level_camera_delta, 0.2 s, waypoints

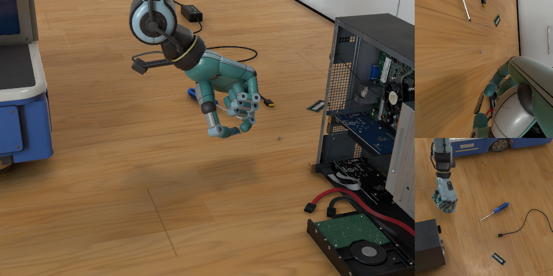R 69 493 930, 35 81 -47, 67 14 73, 22, tips 20 28 128, 20 83 130, 7 53 77, -12 49 68, -26 49 62. Camera 573, 1 47 88, 100 -3 0

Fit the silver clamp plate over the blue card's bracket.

R510490498486482497484t500503499i501495498m500500500r500500500l501500500
